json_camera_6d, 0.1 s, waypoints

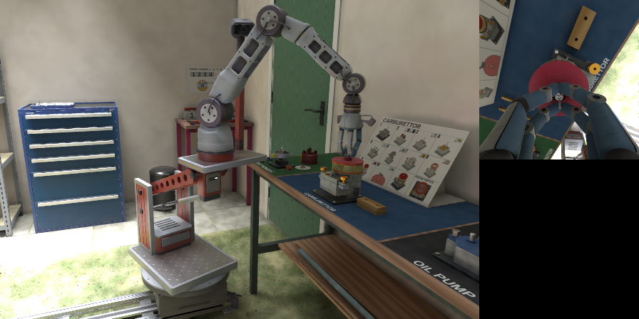R 406 -27 1335, -1 97 25, -70 17 -70, 0, tips 18 -5 146, 18 6 146, -18 8 146, -18 -6 146. Base. Camera 473, 1 -97 -25
{"arm": {"position": [0.406, -0.027, 1.335], "rotation": [0.719, 0.180, -0.672, -0.695, 0.174, -0.697], "gripper": 0.000, "thumb": [0.018, -0.005, 0.146], "index": [0.018, 0.006, 0.146], "middle": [-0.018, 0.008, 0.146], "ring": [-0.018, -0.006, 0.146]}, "base": [0.000, 0.000, 0.000]}

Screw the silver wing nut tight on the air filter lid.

{"arm": {"position": [0.406, -0.028, 1.334], "rotation": [0.258, 0.243, -0.935, -0.966, 0.057, -0.251], "gripper": 0.000, "thumb": [0.018, 0.004, 0.142], "index": [0.018, -0.007, 0.139], "middle": [-0.018, -0.005, 0.140], "ring": [-0.018, 0.006, 0.140]}, "base": [0.000, 0.000, 0.000]}
